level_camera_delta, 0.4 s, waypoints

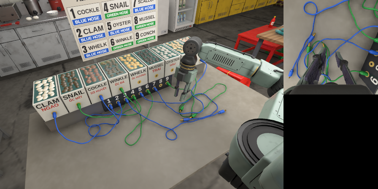R 161 521 568, -13 98 -12, -71 -1 71, 29. Base. Camera 608, -4 67 75, 100 6 0

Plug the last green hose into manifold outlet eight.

R524522498501469499500 B500500500
